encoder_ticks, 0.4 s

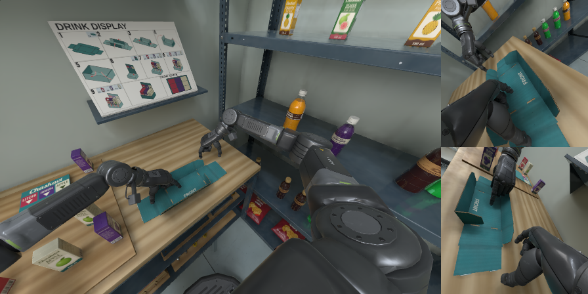R joints 63 54 -60 78 100 -67 -50, 526 -299 45, -1 0 -100, 45 90 -1, 51, tips 15 2 125, 15 92 126, 6 44 74, -10 40 66, -22 39 60. L joints 74 19 -86 83 91 -51 -29, 464 -58 12, 0 -1 -100, -7 100 -1, 70, tips 15 13 122, 15 -102 125, 6 -43 75, -10 -40 66, -21 -39 60. Torso joints 309. Base. Head -34 40. Camera 77 -49 549, 62 -43 -66, -56 -83 2
2763,2666,1360,2936,3189,1290,1485,51,15,2,125,15,92,126,6,44,74,-10,40,66,-22,39,60,2890,2268,1065,2991,3084,1465,1718,70,15,13,122,15,-102,125,6,-43,75,-10,-40,66,-21,-39,60,309,0,0,2048,1663,2499

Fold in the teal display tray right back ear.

2718,2687,1359,2990,3171,1336,1502,50,15,2,125,15,92,126,6,44,75,-10,41,66,-21,39,60,2885,2268,1059,2986,3080,1465,1716,55,14,8,123,15,-91,127,6,-43,75,-10,-40,66,-22,-39,60,309,0,0,2048,1663,2499
